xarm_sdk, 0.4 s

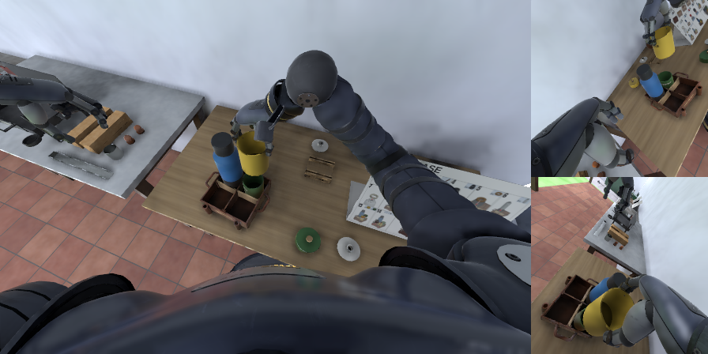R 414 -1 355, 2 -1 -100, 59 80 1, 75, tips 15 4 125, 23 93 126, 6 93 125, -10 43 56, -22 42 51. L 455 389 400, 0 -1 -100, -64 77 0, 56, tips 15 -11 125, 24 -82 125, 6 -82 125, -10 -40 66, -21 -40 59. Base. Head -5 60. Camera 117 -6 703, 50 -4 -87, -9 -100 0
right.set_servo_cartesian([414.3, -0.9, 355.1, 179.7, 0.9, 143.6])
right.set_gripper_position(662)
right.move_thumb(14.9, 3.6, 124.7)
right.move_index(23.4, 93.5, 126.1)
right.move_middle(5.7, 93.4, 125.3)
right.move_ring(-10.0, 43.0, 55.9)
right.move_little(-22.0, 42.0, 50.8)
left.set_servo_cartesian([455.0, 389.4, 399.8, -179.8, -0.4, -140.2])
left.set_gripper_position(497)
left.move_thumb(15.0, -10.9, 124.6)
left.move_index(23.8, -81.9, 125.4)
left.move_middle(6.1, -82.2, 125.2)
left.move_ring(-9.9, -40.3, 66.3)
left.move_little(-21.2, -39.6, 59.4)
base.move(0.0, 0.0, 0.0)
head.move(-4.9, 60.0)

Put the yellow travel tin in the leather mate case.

right.set_servo_cartesian([373.6, 52.8, 295.8, 179.9, 0.5, 152.0])
right.set_gripper_position(532)
right.move_thumb(16.0, 23.9, 124.3)
right.move_index(22.7, 83.5, 126.9)
right.move_middle(5.7, 82.0, 124.4)
right.move_ring(-10.2, 43.2, 55.8)
right.move_little(-21.5, 41.6, 51.1)
left.set_servo_cartesian([455.2, 389.6, 400.3, -179.7, -0.3, -140.2])
left.set_gripper_position(498)
left.move_thumb(15.6, -11.2, 124.6)
left.move_index(23.9, -82.1, 125.5)
left.move_middle(6.3, -81.9, 125.2)
left.move_little(-20.9, -39.6, 59.5)
